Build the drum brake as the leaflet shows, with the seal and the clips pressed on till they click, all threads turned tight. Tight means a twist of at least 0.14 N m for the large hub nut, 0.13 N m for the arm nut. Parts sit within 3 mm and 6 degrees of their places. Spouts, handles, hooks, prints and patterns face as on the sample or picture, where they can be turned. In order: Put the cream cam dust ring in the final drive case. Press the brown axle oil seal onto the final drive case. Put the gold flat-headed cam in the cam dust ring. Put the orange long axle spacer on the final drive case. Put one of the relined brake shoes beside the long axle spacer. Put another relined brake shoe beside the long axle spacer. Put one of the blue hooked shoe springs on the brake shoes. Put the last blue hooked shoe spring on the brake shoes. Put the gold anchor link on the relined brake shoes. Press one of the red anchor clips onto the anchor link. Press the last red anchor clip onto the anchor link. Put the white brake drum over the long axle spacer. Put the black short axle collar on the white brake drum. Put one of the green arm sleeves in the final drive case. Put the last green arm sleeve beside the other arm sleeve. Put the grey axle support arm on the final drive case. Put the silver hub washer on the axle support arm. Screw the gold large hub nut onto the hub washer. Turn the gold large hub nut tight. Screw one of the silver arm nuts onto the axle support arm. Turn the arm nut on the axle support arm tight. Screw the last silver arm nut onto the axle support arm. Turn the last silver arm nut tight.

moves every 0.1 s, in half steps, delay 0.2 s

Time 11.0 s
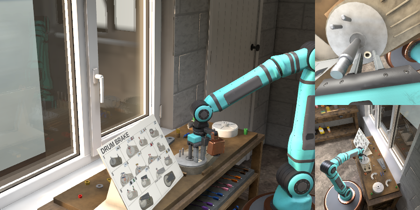C518 R551698661500600499580500560030

R499456502
R492420504502504501500
R484388508503510502520
R477366511505514504500
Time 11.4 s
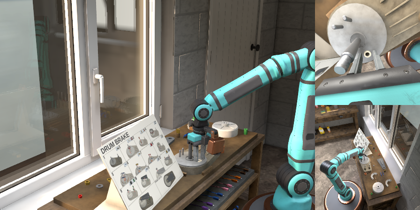C518 R551695661501600499580500560030

R468358514505520504500
R447368524508530506500
R425384534513542506500
R402404546516556508500
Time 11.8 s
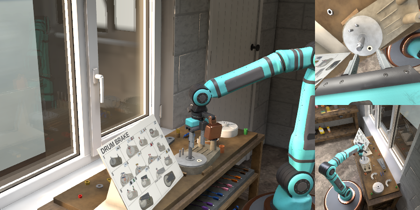C518 R547675662499600502585500553050

R387418551520566506500
R378426556522570505500
R374430558524572504500
R372436559524574503500
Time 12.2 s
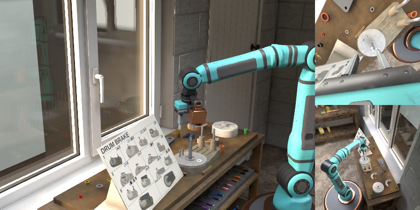C518 R532659669498599511597499526050

R374444559524574501500
R377464559524574499500
R382492555524570496500
R401540548521560494500
